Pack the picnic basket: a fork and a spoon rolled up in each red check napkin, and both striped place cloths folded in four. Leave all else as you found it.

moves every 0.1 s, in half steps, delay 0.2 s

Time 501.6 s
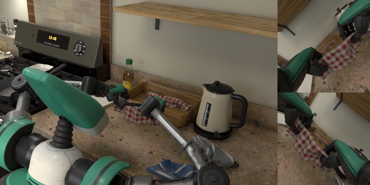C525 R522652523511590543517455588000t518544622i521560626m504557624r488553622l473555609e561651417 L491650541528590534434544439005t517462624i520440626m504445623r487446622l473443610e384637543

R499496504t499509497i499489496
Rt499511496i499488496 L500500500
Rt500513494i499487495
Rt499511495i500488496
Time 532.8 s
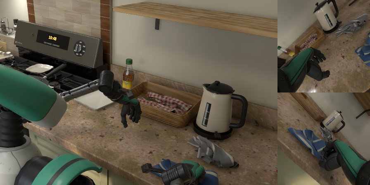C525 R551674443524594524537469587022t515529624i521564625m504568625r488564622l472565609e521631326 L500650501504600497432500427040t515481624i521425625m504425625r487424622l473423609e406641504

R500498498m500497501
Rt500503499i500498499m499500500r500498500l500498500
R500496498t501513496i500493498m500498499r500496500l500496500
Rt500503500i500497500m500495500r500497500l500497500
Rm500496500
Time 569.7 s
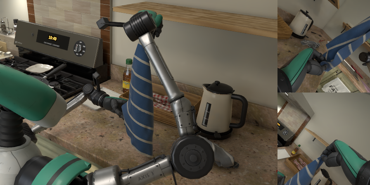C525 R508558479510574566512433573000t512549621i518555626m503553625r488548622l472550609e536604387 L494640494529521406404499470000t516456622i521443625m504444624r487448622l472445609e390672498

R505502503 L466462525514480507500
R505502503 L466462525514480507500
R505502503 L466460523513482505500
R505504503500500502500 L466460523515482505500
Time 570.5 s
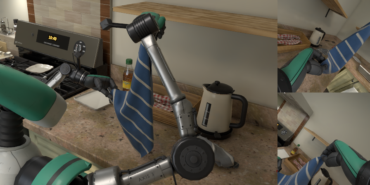C525 R511560481509574566515433573000t512549621i518555626m503553625r488548622l472550609e537606387 L481624506551543425417501444000t516456622i521443625m505444624r487448622l472445609e374660506

R507522507499500504500 L468464523528490508500
R507522507497500505500 L468466523526490509500
R507522505497500505500 L468466525526490509500
R505522505497500505500 L466464525526490509500
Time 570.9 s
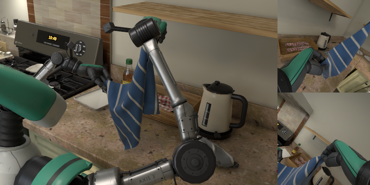C525 R512565482507575565517435574000t512549621i518555626m503553625r488548622l472550609e538608386 L473616513554560441423508437000t516456622i521443625m505444624r487448622l472445609e369650509

R505522505 L466464523526490507500
R507522507499498504500 L468466523528490507500
R507522507497498505500 L470468523528488508500
R505524505497500505500 L470468523526488509500
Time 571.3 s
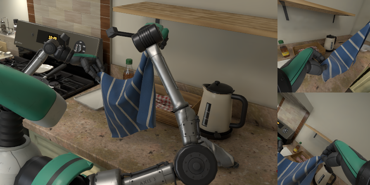C525 R513569483506577564519436575000t512549621i518555626m503553625r488548622l472550609e539610385 L467610518555571456427515434000t516456622i521443625m505444624r487448622l472445609e367644509

R505526505497502505500 L471472520524488509500
R506530507497502505500 L473478520524488509500
R507534507497500505500 L477482517524488509500
R506536507497500505500 L479484515524488509500
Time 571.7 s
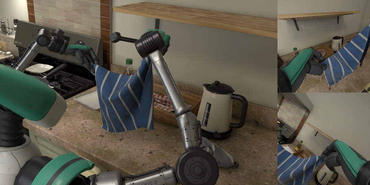C525 R514575485503578562521438576000t512549621i518555626m503553625r488548622l472550609e539613384 L461604524553581476432524431000t516456622i521443625m505444624r487448622l472445609e364638510

R506538507497502507500 L478488513522486510500
R507538507497502507500 L478490513522486508500
R506540507495502505500 L480490512522486508500
R506538507495502505500 L480488514522486510500
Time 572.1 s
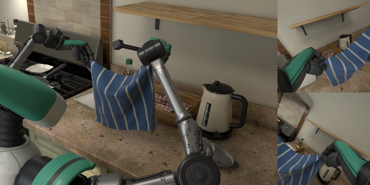C525 R516582486500579561524441577000t512549621i518555626m502553625r488548622l472550609e541616382 L456601528549587496436532430000t516456622i521443625m505444624r487448622l472445609e361634509

R506540507497502505500 L480490514522486510500
R506538507497502505500 L482490514522486510500
R505534505497502507500 L484492511520488508500
R505528505497502505500 L484492510518488507500
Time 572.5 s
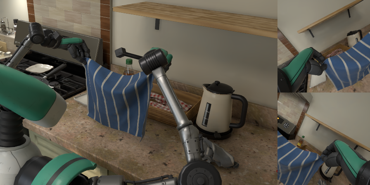C525 R517591488498581559527444578000t512549621i518555626m503553625r488548622l472550609e541619380 L451599532543589515442540430000t516456622i521443625m505444624r487448622l472445609e359631509

R503522504 L487494509513492505500
R500512502498500502500e500498492 L495496505507496505500
R500506500 L498498502502498502500
hold
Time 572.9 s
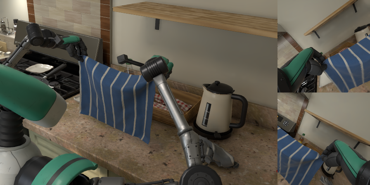C525 R518597489497582557530447579000t512549621i518555626m503553625r488548622l472550609e542622379 L448598535537588530445547431000t516456622i521443625m505444624r487448622l472445609e358629509

hold
hold
hold
hold
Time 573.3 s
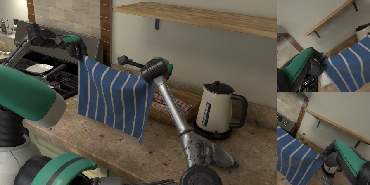C525 R518598489496582557531447579000t512549621i518555626m503553625r488548622l472550609e542621378 L448598535536588531445547431000t516456622i521443625m505444624r487448622l472445609e358629508

hold
hold
hold
hold
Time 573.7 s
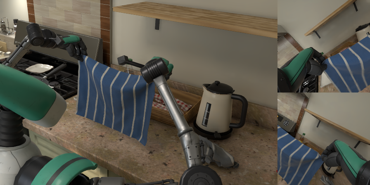C525 R518598489496582557530447579000t512549621i518555626m503553625r488548622l472550609e542621378 L448598535536588531445547431000t516456622i521443625m505444624r487448622l472445609e358629508

hold
hold
hold
hold
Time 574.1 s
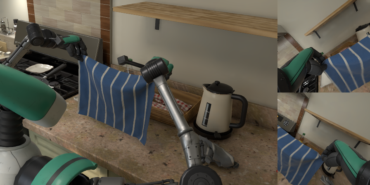C525 R518598489496582557530447579000t512549621i518555626m503553625r488548622l472550609e542621378 L448598535536588531445547431000t516456622i521443625m505444624r487448622l472445609e358629508

hold
hold
hold
hold
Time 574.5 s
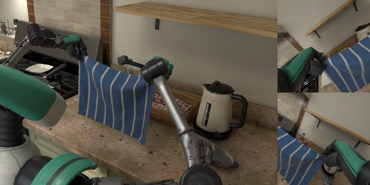C525 R518598489496582557530447579000t512549621i518555626m503553625r488548622l472550609e542621378 L448598535536588531445547431000t516456622i521443625m505444624r487448622l472445609e358629508

hold
hold
hold
hold
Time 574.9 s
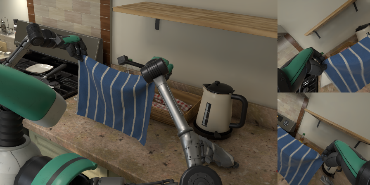C525 R518598489496582557530447579000t512549621i518555626m503553625r488548622l472550609e542621378 L448598535536588531445547431000t516456622i521443625m505444624r487448622l472445609e358629508

hold
hold
hold
L498500498
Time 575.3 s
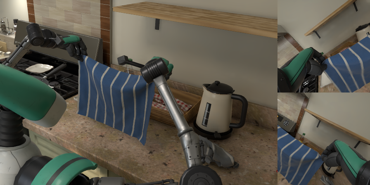C525 R518598489496582557530447579000t512549621i518555626m502553625r488548622l472550609e542621378 L448598535536588531445547431000t516456622i521443625m505444624r487448622l472445609e358629508

R499500496 L497502496
R496502493 L494506493
R494504491498500500500 L494508489
R493506487 L491510487498500502500
R493506485498500500500 L489510488
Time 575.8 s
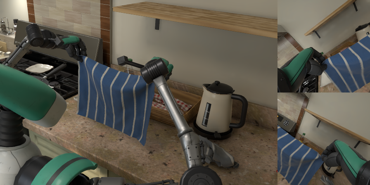C525 R518599488496582557530447579000t512549621i518555626m503553625r488548622l472550609e542621378 L447598535536588531445547431000t516456622i521443625m505444624r487448622l472445609e357629508

R491508486498500502500 L489512486496500503500
R491508486496500503500 L491512486
R490506484 L491512486
R490506484498500500500 L491512486498500500500
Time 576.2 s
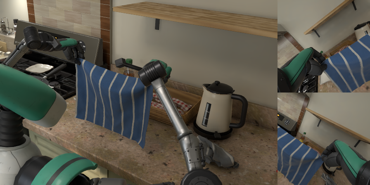C525 R516600486495583555531448580000t512549621i518555626m502553625r488548622l472550609e542622376 L445601532534589530445545430000t516456622i521443625m505444624r487448622l472445609e355630508

R492506483498500500500 L489512486498500502500
R493508485496500501500 L489512486498500502500
R493508485 L489512486496500503500
R491506486 L491514486e482498493
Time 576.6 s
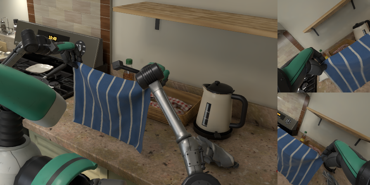C525 R514602482495584554531450581000t512549621i518555626m503553625r488548622l472550609e542622373 L443604529534589529445544429000t516456622i521443625m505444624r487448622l472445609e352631507

R491506486498500500500 L491512486
R491506486496500501500 L489512486498500502500
R491506486 L491510487
R493506487 L492510489498500500500
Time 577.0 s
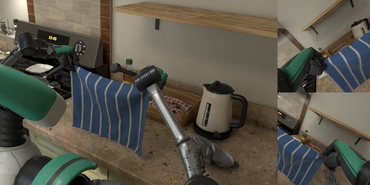C525 R513604479495585553532451581000t512549621i518555626m503553625r488548622l472550609e542623371 L441607526533590528444542429000t516456622i521443625m505444624r487448622l472445609e348631506

R496504493498498502500 L494506491498500500500
R497502495 L497502495
hold
hold
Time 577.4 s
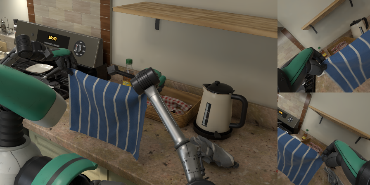C525 R511605477494586551532453582000t513549621i518555626m502553625r488548622l472550609e541623369 L439609524532591527444541428000t516456622i521443625m505444624r487448622l472445609e346632505

hold
hold
hold
hold
